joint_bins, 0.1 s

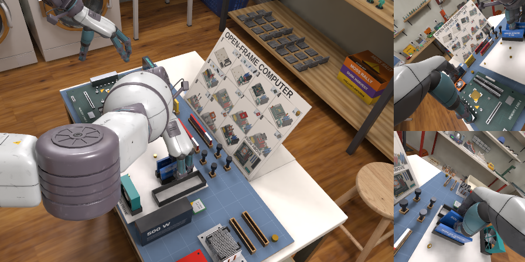R joints 116 27 -115 89 -109 100 -31, 765 -190 84, 1 -5 -100, 8 -100 5, 16, tips 21 39 153, 30 76 155, 6 75 155. L joints 112 67 -98 120 58 -53 46, 678 249 178, 1 0 -100, -95 31 -1, 119, tips 22 14 152, 30 -130 154, 6 -130 154. Torso joints 470. Camera 501 -738 926, 33 58 -75, 91 -41 8

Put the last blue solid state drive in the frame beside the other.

128 128 128 128 128 128 128 47 128 128 128 128 128 128 128 128 128 128 128 128 128 128 128 128 255 128 128 128 128 128 128 128 128 128 128
